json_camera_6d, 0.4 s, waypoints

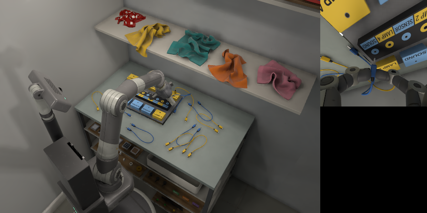R 67 -51 1792, 34 39 86, -45 -73 51, 5, tips 0 -16 157, 30 125 156, 0 12 159, -30 125 157. Base. Camera 1381, 0 -67 -74
{"arm": {"position": [0.067, -0.051, 1.792], "rotation": [-0.827, 0.557, 0.078, -0.447, -0.734, 0.511], "gripper": 0.005, "thumb": [0.000, -0.016, 0.157], "index": [0.030, 0.125, 0.156], "middle": [0.000, 0.012, 0.159], "ring": [-0.030, 0.125, 0.157]}, "base": [0.000, 0.000, 0.000]}

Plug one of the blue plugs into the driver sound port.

{"arm": {"position": [0.044, -0.065, 1.781], "rotation": [-0.649, 0.704, 0.287, -0.476, -0.671, 0.569], "gripper": 0.000, "thumb": [0.000, -0.006, 0.152], "index": [0.030, 0.126, 0.156], "middle": [0.000, -0.003, 0.150], "ring": [-0.030, 0.124, 0.157]}, "base": [0.000, 0.000, 0.000]}
